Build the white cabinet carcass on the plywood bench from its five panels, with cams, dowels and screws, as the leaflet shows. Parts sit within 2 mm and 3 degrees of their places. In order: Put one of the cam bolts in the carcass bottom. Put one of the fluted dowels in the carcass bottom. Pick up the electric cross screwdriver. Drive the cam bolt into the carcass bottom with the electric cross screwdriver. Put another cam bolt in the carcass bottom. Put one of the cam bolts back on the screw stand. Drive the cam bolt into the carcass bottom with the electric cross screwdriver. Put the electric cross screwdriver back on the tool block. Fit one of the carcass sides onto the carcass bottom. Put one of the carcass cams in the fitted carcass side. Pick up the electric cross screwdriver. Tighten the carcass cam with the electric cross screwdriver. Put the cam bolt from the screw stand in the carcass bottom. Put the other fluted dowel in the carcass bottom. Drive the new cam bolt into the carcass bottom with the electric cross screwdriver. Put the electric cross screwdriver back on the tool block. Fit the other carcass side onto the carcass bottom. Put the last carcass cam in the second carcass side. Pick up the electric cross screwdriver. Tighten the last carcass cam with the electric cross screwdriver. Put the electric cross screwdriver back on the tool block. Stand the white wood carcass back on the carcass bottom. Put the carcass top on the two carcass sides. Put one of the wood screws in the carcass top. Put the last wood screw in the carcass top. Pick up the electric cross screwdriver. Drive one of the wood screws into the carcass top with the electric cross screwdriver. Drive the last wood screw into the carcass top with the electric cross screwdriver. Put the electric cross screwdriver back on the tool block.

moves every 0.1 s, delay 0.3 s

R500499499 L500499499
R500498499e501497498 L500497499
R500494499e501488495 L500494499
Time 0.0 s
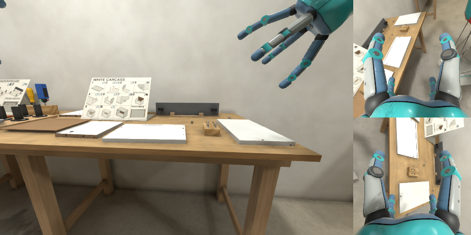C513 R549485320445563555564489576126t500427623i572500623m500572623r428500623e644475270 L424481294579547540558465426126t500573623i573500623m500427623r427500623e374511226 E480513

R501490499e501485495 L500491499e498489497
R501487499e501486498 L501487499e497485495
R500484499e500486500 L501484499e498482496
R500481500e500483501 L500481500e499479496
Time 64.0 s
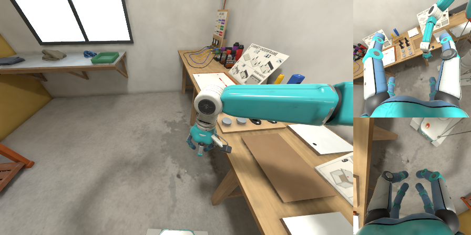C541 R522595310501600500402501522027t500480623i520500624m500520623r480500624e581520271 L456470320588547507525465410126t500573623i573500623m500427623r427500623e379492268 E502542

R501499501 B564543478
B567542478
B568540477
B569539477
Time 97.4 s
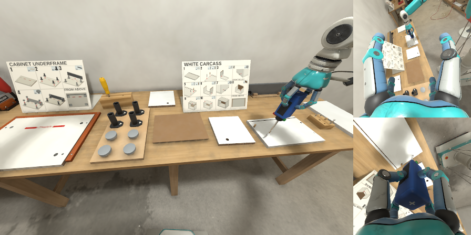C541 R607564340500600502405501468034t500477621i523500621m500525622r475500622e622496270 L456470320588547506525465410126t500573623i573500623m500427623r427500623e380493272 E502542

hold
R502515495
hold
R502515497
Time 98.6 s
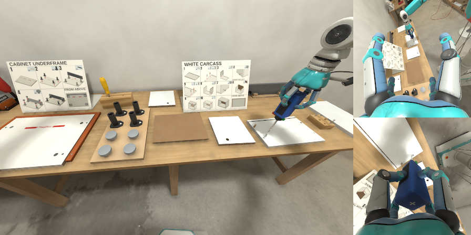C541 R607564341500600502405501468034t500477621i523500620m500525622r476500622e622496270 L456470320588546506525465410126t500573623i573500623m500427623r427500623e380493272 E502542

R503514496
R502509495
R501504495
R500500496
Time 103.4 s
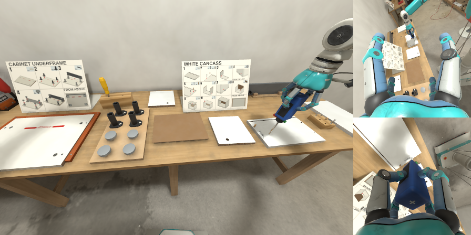C541 R608565339500600500405500468035t500477621i523500621m500525622r476500622e622496269 L457470320588547506525465410126t500573623i573500623m500427623r427500623e379492271 E502542

hold
hold
R500498499
R500499499
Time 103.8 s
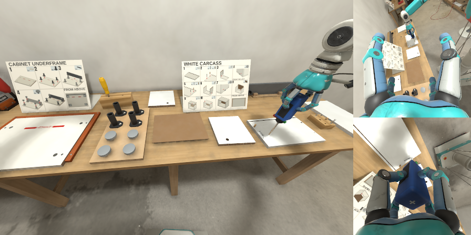C541 R608566338500600500405500468035t500477621i523500621m500525622r476500622e622496269 L457470320588547506525465410126t500573623i573500623m500427623r427500623e379492271 E502542

R500500499
R500500499
hold
hold
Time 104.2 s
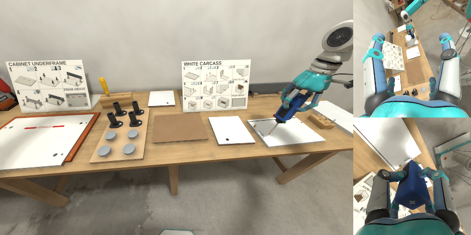C541 R608566338500600500405500468035t500477621i523500621m500525622r476500622e622497269 L457470320588547506525465410126t500573623i573500623m500427623r427500623e379492271 E502542

hold
R499491499
R499486499
R500485499
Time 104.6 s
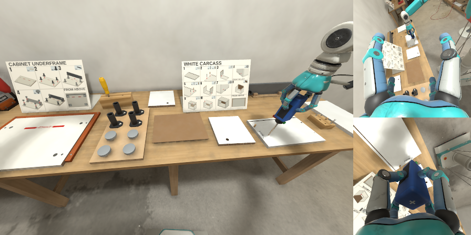C541 R608567338500600500405500468035t500477621i523500621m500525622r476500622e622497269 L457470320588547506525465410126t500573623i573500623m500427623r427500623e379492271 E502542

R499489499
R497494500
R497498501
R497501500
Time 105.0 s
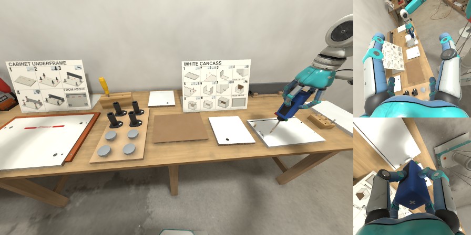C541 R608563338500600500405500468035t500477621i524500621m500525622r476500622e623495268 L457470320588547506525465410126t500573623i573500623m500427623r427500623e379492271 E502542

R498502500
R499502499
R500501499
R500500499
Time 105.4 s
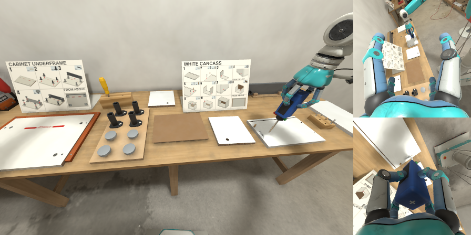C541 R606563339500600500405500468035t500477621i523500621m500525622r476500622e623495269 L457470320588547506525465410126t500573623i573500623m500427623r427500623e379492271 E502542

R500500499
hold
R500499498
R500499498
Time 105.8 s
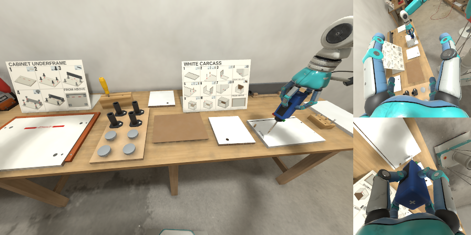C541 R606564339500600500405500468035t500477621i523500621m500525622r476500622e622496269 L457470320588547506525465410126t500573623i573500623m500427623r427500623e379492271 E502542

R500499499
R500499499
R500499499
hold
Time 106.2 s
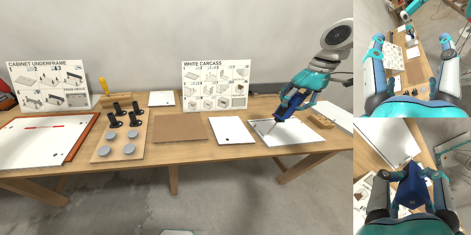C541 R606565339500600500405500468035t500477621i523500621m500525622r476500622e622496269 L457470320588547506525465410126t500573623i573500623m500427623r427500623e379492271 E502542

hold
hold
R500498499
R500499499
R499499499
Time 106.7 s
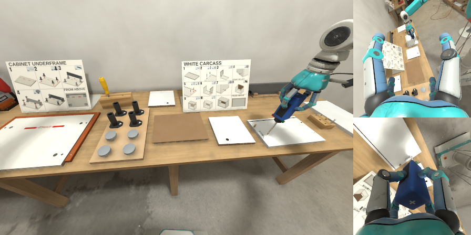C541 R606566339500600500405500468035t500477621i523500621m500525622r476500622e621497269 L457470320588547506525465410126t500573623i573500623m500427623r427500623e379492271 E502542

R499499499
hold
hold
hold
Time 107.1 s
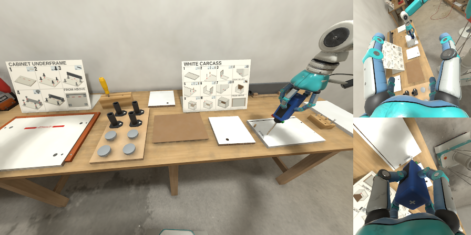C541 R606566339500600500405500468035t500477621i523500621m500525622r476500622e621497269 L457470320588547506525465410126t500573623i573500623m500427623r427500623e379492271 E502542

R500492499
R500487498
R500485498
R501488498
R501493498
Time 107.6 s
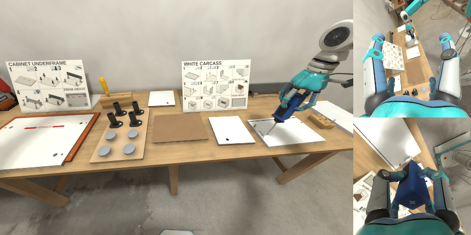C541 R606565339500600500405500468035t500477621i523500621m500525622r476500622e621497269 L457470320588547506525464410126t500573623i573500623m500427623r427500623e379492271 E502542

R502498496
R502501496
R501502497
R500502498
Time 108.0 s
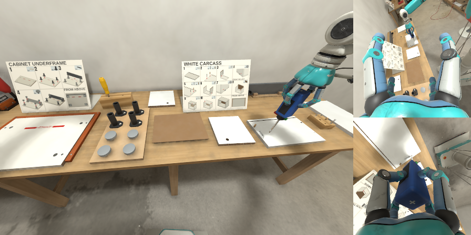C541 R607562339500600501405500468035t500477621i523500621m500525622r476500622e623495269 L457470320588547506525465410126t500573623i573500623m500427623r427500623e379492271 E502542

R500501499
R500500500
R500500499
R499499499
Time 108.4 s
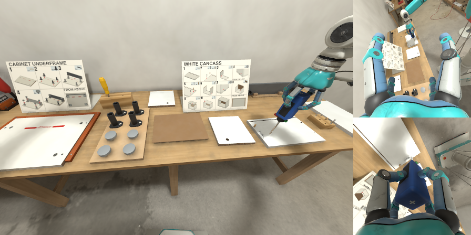C541 R607564338500600500405500468035t500477621i523500621m500525622r476500622e623496268 L457470320588547506525465410126t500573623i573500623m500427623r427500623e379492271 E502542

R499499499
R500499499
R500499499
R500499499
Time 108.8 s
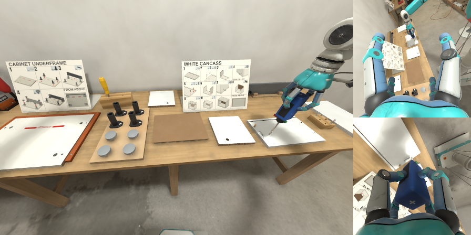C541 R607565338500600500405500468035t500477621i523500621m500525622r476500622e623496268 L457470320588547506525465410126t500573623i573500623m500427623r427500623e379492271 E502542

hold
hold
hold
hold
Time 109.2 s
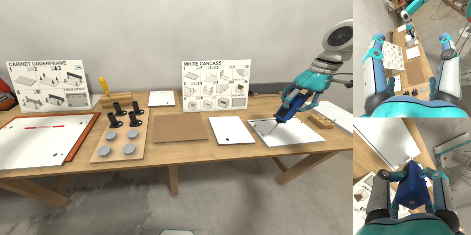C541 R607566338500600500405500468035t500477621i523500621m500525622r476500622e623497268 L457470320588547506525465410126t500573623i573500623m500427623r427500623e379492271 E502542

R500499499
R500500499
hold
R500499498
Rt500538471i453500452r548500454
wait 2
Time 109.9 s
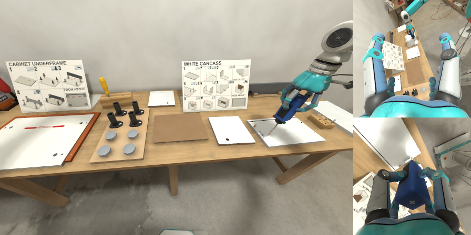C541 R607566338500600500405500468035t500477621i523500621m500525622r476500622e622497268 L457470320588547506525465410126t500573623i573500623m500427623r427500623e379492271 E502542

R500492499
R500486499
R499485500
R499488500
R501493501
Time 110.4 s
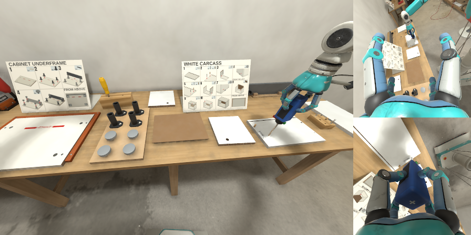C541 R607566338500600500405500468035t500477621i523500621m500525622r476500622e623497268 L457470320588547506525464410126t500573623i573500623m500427623r427500623e379492271 E502542

R502498502
R501501502
R500502500
R500502499
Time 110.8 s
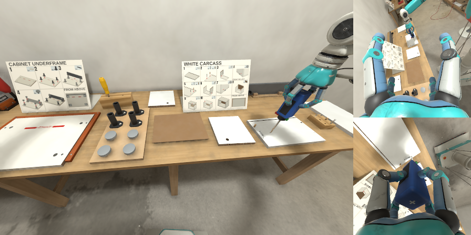C541 R607562338500600501405500468035t500477621i523500621m500525622r476500622e623495268 L457470320588547506525465410126t500573623i573500623m500427623r427500623e379492271 E502542

R500502499
R500501499
hold
R500499499
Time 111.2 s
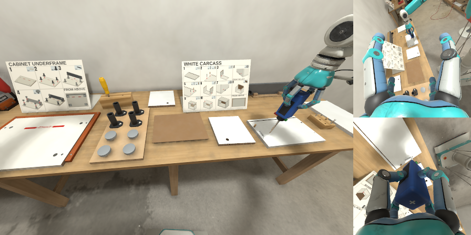C541 R608564339500600500405500468035t500477621i523500621m500525622r476500622e622496269 L457470320588547506525465410126t500573623i573500623m500427623r427500623e379492271 E502542

hold
R500499499
R500500499
hold
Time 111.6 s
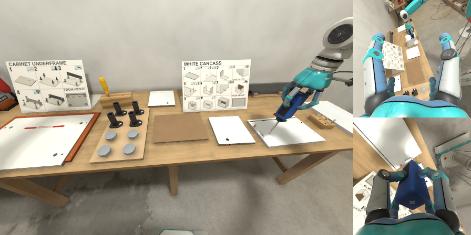C541 R608565339500600500405500468035t500477621i523500621m500525622r476500622e622496269 L457470320588547506525465410126t500573623i573500623m500427623r427500623e379492271 E502542

hold
hold
hold
hold
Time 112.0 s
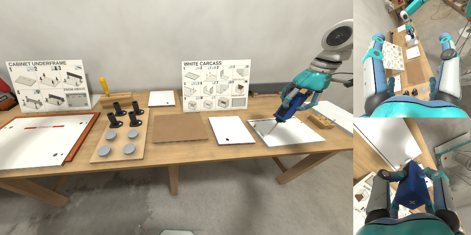C541 R608566339500600500405500468035t500477621i523500621m500525622r476500622e622497269 L457470320588547506525465410126t500573623i573500623m500427623r427500623e379492271 E502542

R500499499
R500500499
hold
R499499498
hold
R500498499
hold
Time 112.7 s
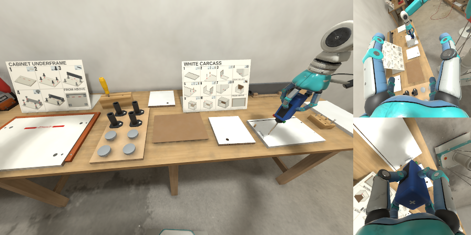C541 R608566339500600500405500468035t500477621i523500621m500525622r476500622e621497269 L457470320588547506525465410126t500573623i573500623m500427623r427500623e379492271 E502542

hold
hold
hold
R499487499
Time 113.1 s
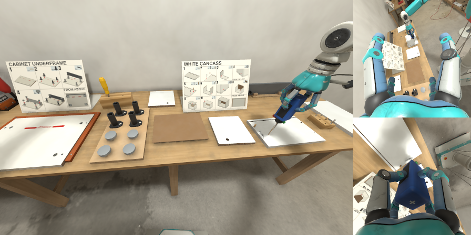C541 R608567339500600500405500468035t500477621i523500621m500525622r476500622e621497269 L457470320588547506525465410126t500573623i573500623m500427623r427500623e379492271 E502542

R499478499e507487499
R500474499
R500476498
R500484499
R500493499
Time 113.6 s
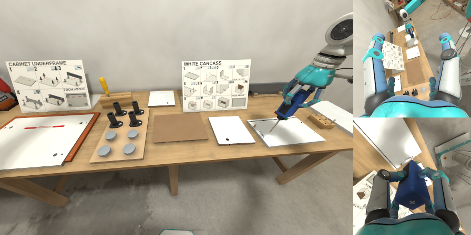C541 R608561339500600501405500468035t500477621i523500621m500525622r476500622e623495269 L457470320588547506525464410126t500573623i573500623m500427623r427500623e379492271 E502542

hold
hold
B500500498
B500500493
B500500485
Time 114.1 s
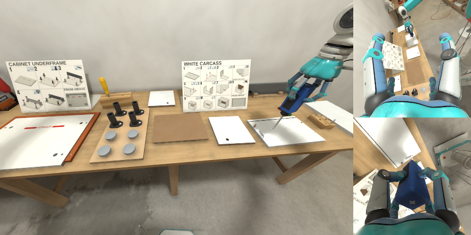C541 R608557339500600500405500468035t500477621i523500621m500525622r476500622e624492269 L457470320588547506525465410126t500573623i573500623m500427623r427500623e379492271 E502542

B500500477
R501497497 B499499470
B499498464
B499497457
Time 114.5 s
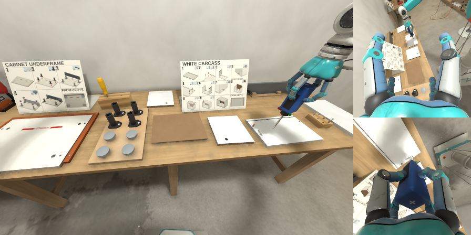C541 R608557339500600500405500468035t500477621i523500621m500525622r476500622e624492268 L456470320588547506525464410126t500573623i573500623m500427623r427500623e379492271 E502542

R501498500 L501499500 B499495451
B499494444
R501498499 B499492439
B499490435
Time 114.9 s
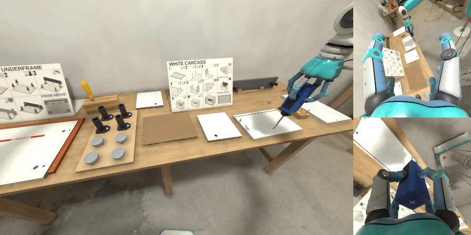C541 R608556339500600500405500468035t500477621i523500621m500525622r476500622e625492269 L457470320588547506525465410126t500573623i573500623m500427623r427500623e379493272 E502542

B500487431
R501498499 L500499500 B501485425
B501483422
B501480420
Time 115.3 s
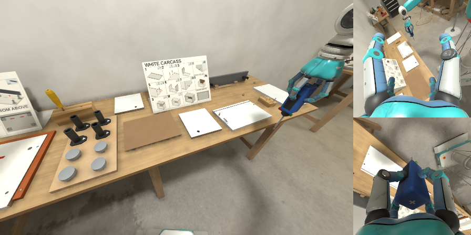C541 R608557339500600500405500468035t500477621i523500621m500525622r476500622e625492269 L457470320588547506525465410126t500573623i573500623m500427623r427500623e379493272 E502542

L500498498 B502477421
B503474423
B502471426
B502469430
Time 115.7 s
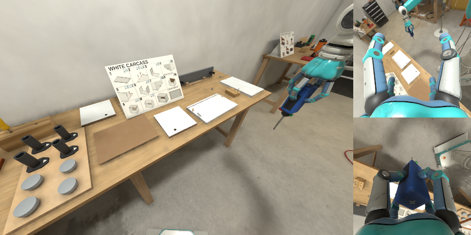C541 R609557339500600500405500468035t500477621i523500621m500525622r476500622e625492269 L457470320588547506525465410126t500573623i573500623m500427623r427500623e379493272 E502542

B501466430
B501463431
B501460434
B501457440
